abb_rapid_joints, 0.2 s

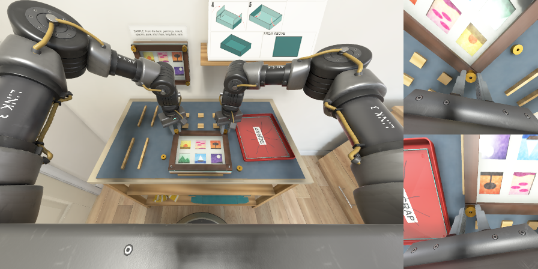R joints 96 13 -108 89 -73 7 151, 546 -116 76, 0 0 -100, -24 97 0, 22. L joints 108 9 -131 93 -52 16 -158, 546 128 76, 0 0 -100, -48 88 0, 22. Torso joints 708. Base. Head 0 53. Camera 125 0 596, 61 0 -79, 0 -100 0
T_ROB_R: MoveAbsJ [96.3,13.3,-108.3,88.7,-73.3,6.6,151.4], vmax, fine, tool0;
T_ROB_R: g_MoveTo 22.2;
T_ROB_L: MoveAbsJ [107.9,9.2,-130.5,93.3,-51.7,15.6,-158.1], vmax, fine, tool0;
T_ROB_L: g_MoveTo 22.2;
Set_torso [707.6];
Set_base [0.0,0.0,0.0];
Set_head [0.1,52.6];

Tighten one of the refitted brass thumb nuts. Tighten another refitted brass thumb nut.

T_ROB_R: MoveAbsJ [96.3,13.4,-108.3,88.6,-73.3,6.5,151.4], vmax, fine, tool0;
T_ROB_R: g_MoveTo 0.2;
T_ROB_L: MoveAbsJ [107.9,9.1,-130.6,93.2,-51.7,15.7,-158.4], vmax, fine, tool0;
T_ROB_L: g_MoveTo 0.2;
